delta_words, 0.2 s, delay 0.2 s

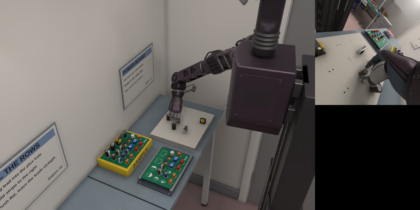R 78 952 1194, 0 100 0, -21 0 -98, 15, tips 12 20 105, 13 59 105, 6 36 62, -8 34 55, -18 33 50. Base. Camera 1792, -2 59 81, 100 3 0

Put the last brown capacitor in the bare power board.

R right 0 close 12t500509500i500490500m500500500r500500500l500500500
